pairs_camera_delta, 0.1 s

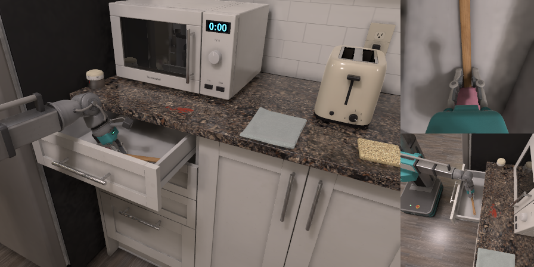R -251 66 956, 42 76 49, -16 59 -79, 15. Camera 1318, 3 -87 -49

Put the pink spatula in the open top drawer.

position x=+0 y=-1 z=+0 rotation rx=+0.0 ry=+0.0 rz=+0.1 grip=-15
